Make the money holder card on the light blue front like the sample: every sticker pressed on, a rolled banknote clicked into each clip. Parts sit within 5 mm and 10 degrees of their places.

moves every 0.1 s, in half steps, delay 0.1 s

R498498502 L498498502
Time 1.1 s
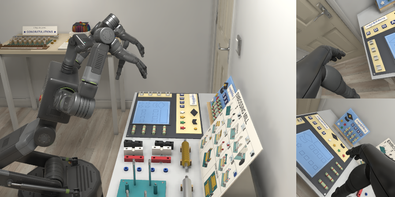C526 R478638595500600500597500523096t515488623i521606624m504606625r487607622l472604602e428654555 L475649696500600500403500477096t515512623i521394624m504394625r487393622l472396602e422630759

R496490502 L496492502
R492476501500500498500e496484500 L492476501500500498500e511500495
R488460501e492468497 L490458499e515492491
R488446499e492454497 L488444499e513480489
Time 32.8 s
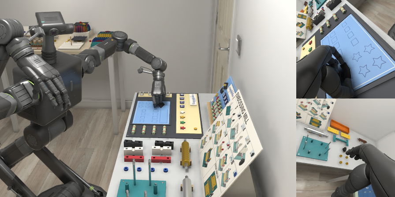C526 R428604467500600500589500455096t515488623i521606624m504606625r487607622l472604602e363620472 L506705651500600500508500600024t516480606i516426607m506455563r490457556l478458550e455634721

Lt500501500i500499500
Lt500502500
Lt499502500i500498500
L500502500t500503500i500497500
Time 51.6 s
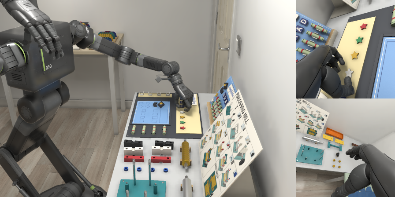C526 R428566467499600500589501455096t515488623i521606624m504606625r487607622l472604602e363582476 L540699626500600500437500577019t517477607i517429608m506456574r490460566l479461559e465647693

hold
hold
hold
L500510500500498500500
L500520500500498502500
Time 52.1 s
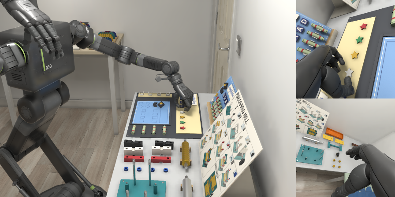C526 R428566467499600500589501455096t515488623i521606624m504606625r487607622l472604602e363582476 L540699626500600500437500577019t517477607i517429608m506456574r490460566l479461559e464647693

L498522500
L498516500
L498512500
hold
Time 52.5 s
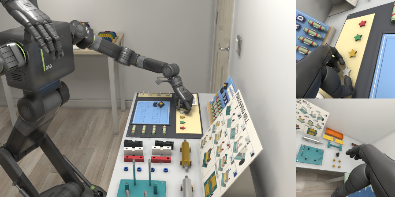C526 R428566467499600500589501455096t515488623i521606624m504606625r487607622l472604602e363582476 L540703626499600500436499577019t517477607i517429608m506456574r490460566l479461559e464648692

L500502502
hold
Lt500495499i500505500
hold
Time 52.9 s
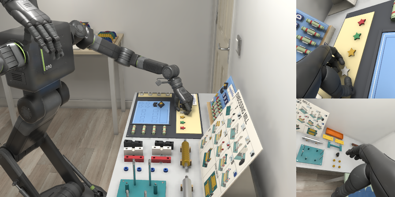C526 R428566467499600500589501455096t515488623i521606624m504606625r487607622l472604602e363582476 L540704626499600500436499577019t517477607i517429608m506456574r490460566l479461559e464648692

Li500505500
Li501505500
Lt500503500i501505500
L498498500t500502500i500501500
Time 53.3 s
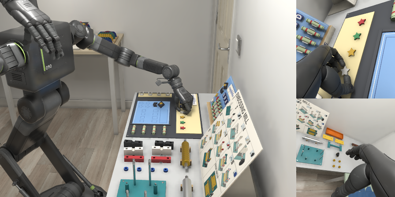C526 R428566467499600500589501455096t515488623i521606624m504606625r487607622l472604602e363582476 L540704626499600500436499577012t517473606i518435608m507456574r490460566l479461559e464648692

Lt500498499i500504498m500500499r500500499l500500499
Lt501492498i501507496m500500497r500500497l501500498
L498498502t501490497i502510495l501500497
Lt501493497i502508496m500500497r500500497
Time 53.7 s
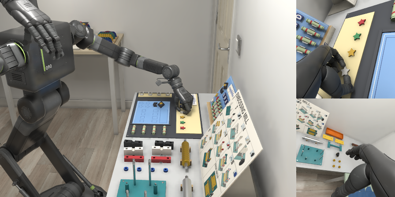C526 R428566467499600500589501455096t515488623i521606624m504606625r487607622l472604602e363582476 L540704626499600500436499577011t517472606i518436608m507456572r490460563l479461557e464648692

Lt501491497i502511496m500500497r500500497l501500497
Lt501490496i502511495m500500497r500500497
Li502512494m500500497r500500497l500499498
Lm500500497r500500497l500499498
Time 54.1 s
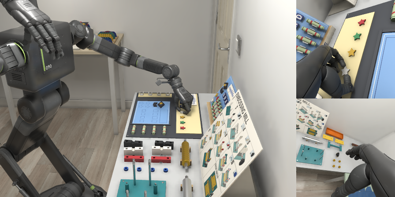C526 R428566467499600500589501455096t515488623i521606624m504606625r487607622l472604602e363582476 L540704626499600500436499577011t517472606i518436608m507456569r491460560l479461555e464648692

hold
Lm500500497r500499498l500499498
L498496500
L498494502m500500497
L498486502m500499498r499499499l500499499
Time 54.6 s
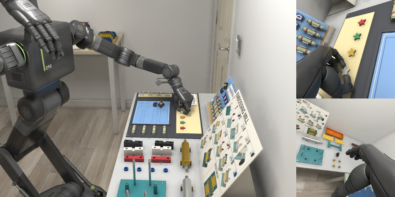C526 R428566467499600500589501455096t515488623i521606624m504606625r487607622l472604602e363582476 L540704626499600500436499577010t517472606i518436608m507456565r491459558l479459552e464648692

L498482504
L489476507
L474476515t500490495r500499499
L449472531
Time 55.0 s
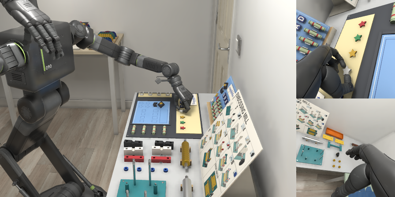C526 R428566467499600500589501455096t515488623i521606624m504606625r487607622l472604602e363582476 L538701627499600500436499577011t518471607i518437608m507455563r490458557l478458551e463647695

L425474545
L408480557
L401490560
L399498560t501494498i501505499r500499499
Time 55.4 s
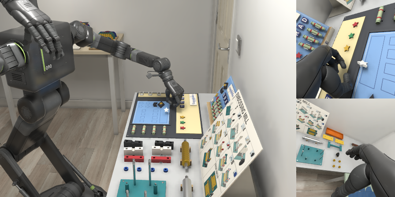C526 R428566467499600500589501455096t515488623i521606624m504606625r487607622l472604602e363582476 L526697634500600500436500577000t518465604i519445604m507455563r490458556l478458551e456641707

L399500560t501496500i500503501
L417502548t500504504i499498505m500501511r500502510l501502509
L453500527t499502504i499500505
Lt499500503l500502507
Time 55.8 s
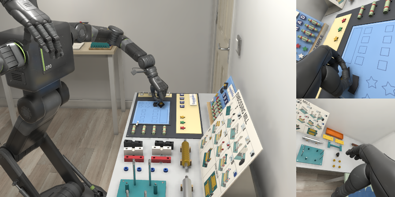C526 R427566468500600500589501455096t515488623i521606624m504606625r487607622l472604602e363582476 L506697646500600500436500577000t518462604i519447606m507456568r490459561l479460555e446622724

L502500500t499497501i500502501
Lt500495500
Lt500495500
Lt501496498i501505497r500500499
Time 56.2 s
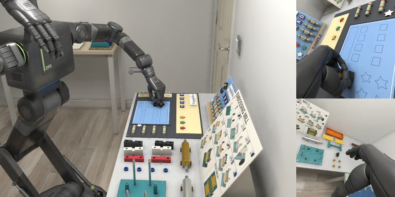C526 R428566468499600500589501455096t515488623i521606624m504606625r487607622l472604602e363582476 L505697646500600500436500577000t517461606i519448608m507456574r490460566l478461559e446622724

L498498498500502500500t501497497m500500499l501500499
L495500487500506500500t500503498i500499498
L489500473500514500500t500509499i499488500m499500500r500500501l501500500
L481502454500526500500t500512501i498483500m499500501l500500501
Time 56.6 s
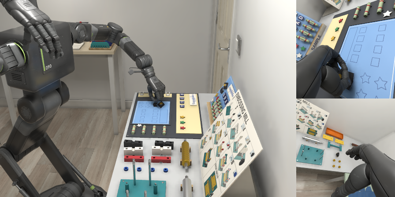C526 R428566468499600500589501455096t515488623i521606624m504606625r487607622l472604602e363582476 L504697644500600500439500579000t517462605i519446607m507456573r490460565l479461559e447624723

L473504435500534500500t500511500i498485501
L467502414500540500500t500508501m500500501
L462500402500542500500
L458498395500542500500
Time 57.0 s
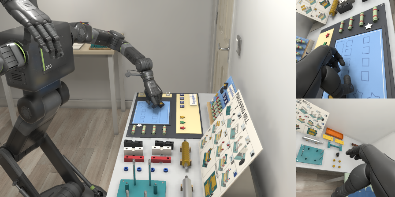C526 R428566468499600500589501455096t515488623i521606624m504606625r487607622l472604602e363582476 L499698631500600500458500591015t517473606i517431608m506456574r490460566l479461560e449632719

L457498393500542500500
L457500395498544500500
L460504401498544500500
L465510412500540500500
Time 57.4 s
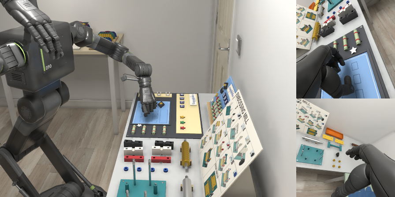C526 R428566467499600500589501455096t515488623i521606624m504606625r487607622l472604602e363582476 L491698610500600500487500599016t518475606i517431608m506456574r490460566l479461560e455646705

L471510429500536500500
L479510450500528500500
L487508471498516500500
L493504487498508500500
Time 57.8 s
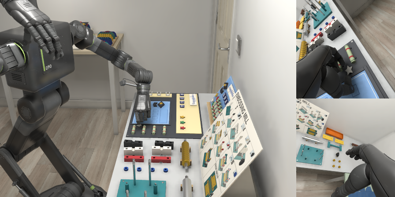C526 R428566467499600500589501455096t515488623i521606624m504606625r487607622l472604602e363582476 L486700597500600501509499600016t517475606i517431608m506456574r490460566l479461560e460653692

hold
hold
hold
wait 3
L502500502
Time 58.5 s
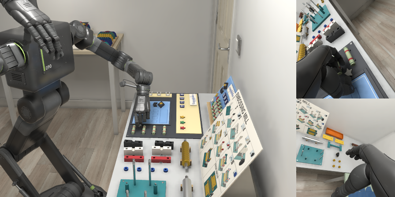C526 R428566467499600500589501455096t515488623i521606624m504606625r487607622l472604602e363582476 L485701596500600500511500599016t517475606i517431608m506456574r490460566l479461560e460654691

hold
hold
hold
L500506500500498500500
L498512498
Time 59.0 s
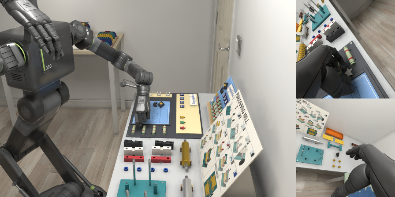C526 R428566467499600500589501455096t515488623i521606624m504606625r487607622l472604602e363582476 L486701596500600500511500599016t517475606i517431608m506456574r490460566l479461560e460654690

L498516498
L498512498
L500508500
L500504500
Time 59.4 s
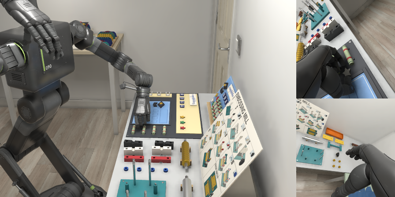C526 R428566467499600500589501455096t515488623i521606624m504606625r487607622l472604602e363582476 L485704595500600500510500599016t517475606i517431608m506456574r490460566l479461560e459655690

L500502498
L499500494
L499498490
L499498488
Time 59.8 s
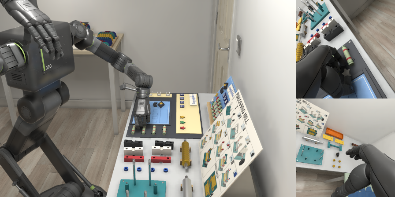C526 R428566467499600500589501455096t515488623i521606624m504606625r487607622l472604602e363582476 L485704594500600500510500599016t517475606i517431608m506456574r490460566l479461560e460656689

L501498488
L501500490
L499500492
hold
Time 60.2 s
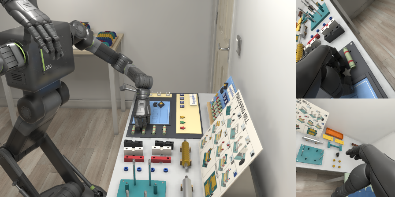C526 R428566467499600500589501455096t515488623i521606624m504606625r487607622l472604602e363582476 L486705592500600500510500599016t517475606i517431608m506456574r490460566l479461560e460656686

hold
hold
L499498506500508500500
L499500508500516500500
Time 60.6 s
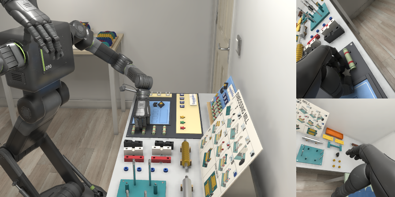C526 R428566467499600500589501455096t515488623i521606624m504606625r487607622l472604602e363582476 L485705591500600500511500599016t517475606i517431608m506456574r490460566l479461560e460656686

L499502508500514500500
L500502504
hold
hold
